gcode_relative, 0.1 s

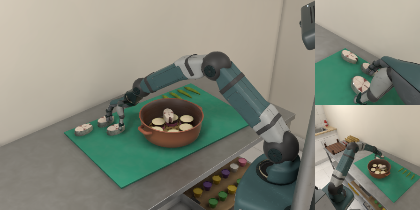R 755 -25 58, 9 23 -97, 92 -38 0, 72, tips 15 3 125, 21 90 125, 4 90 125. Base. Camera -178 1218 1080, 43 -74 -52, -86 -50 0

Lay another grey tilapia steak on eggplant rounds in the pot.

G91 G1 X0.0 Y0.1 Z-3.6 A0.0 B0.0 C0.0 S70.1
M100 (thumb) 0.0 1.4 0.0
M100 (index) 0.0 -2.0 0.2
M100 (middle) -0.1 -2.9 0.1
